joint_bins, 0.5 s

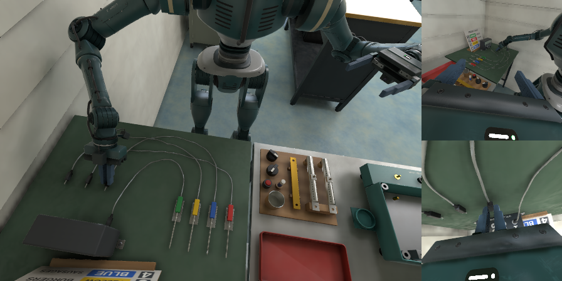R joints 29 63 -49 96 37 -46 46, 537 -401 29, 63 -7 -77, 11 99 0, 11. L joints -23 44 53 120 132 -86 120, 304 332 319, 40 -90 -18, -92 -38 -12, 110. Torso joints 478. Base. Camera 747 -88 675, -52 2 -86, -5 100 6

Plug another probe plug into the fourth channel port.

146 133 132 108 163 129 90 0 128 128 128 128 128 128 128 255 128 128 128 128
